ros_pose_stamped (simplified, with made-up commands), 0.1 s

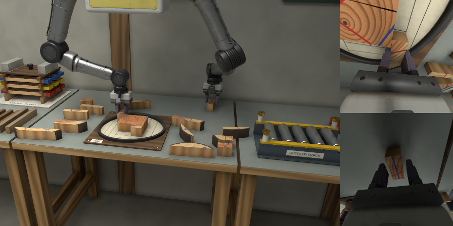R 317 -357 851, 0 0 -100, -17 -99 0, 45. L 70 73 856, 0 -1 -100, 2 100 -1, 27. Base. Camera -1248 -352 1454, 91 13 -40, 15 -99 2
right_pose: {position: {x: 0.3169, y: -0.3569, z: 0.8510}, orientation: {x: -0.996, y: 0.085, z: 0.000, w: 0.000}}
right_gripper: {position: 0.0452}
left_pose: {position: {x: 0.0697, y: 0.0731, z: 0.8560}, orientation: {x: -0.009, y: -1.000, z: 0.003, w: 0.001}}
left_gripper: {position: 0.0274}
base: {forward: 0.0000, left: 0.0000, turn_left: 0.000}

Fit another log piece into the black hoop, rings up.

right_gripper: {position: 0.0222}
left_pose: {position: {x: 0.0711, y: 0.0732, z: 0.8560}, orientation: {x: -0.009, y: -1.000, z: 0.003, w: 0.001}}
left_gripper: {position: 0.0424}
